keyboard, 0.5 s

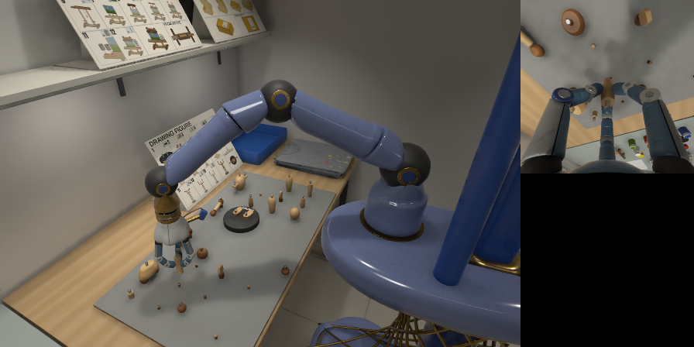R -240 619 606, -1 100 0, 11 0 -99, 16, tips 0 -15 145, 14 8 145, -14 8 145. Base. Camera 1514, -1 50 87, 100 3 0

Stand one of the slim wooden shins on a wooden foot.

> d55 r27 w113 x15
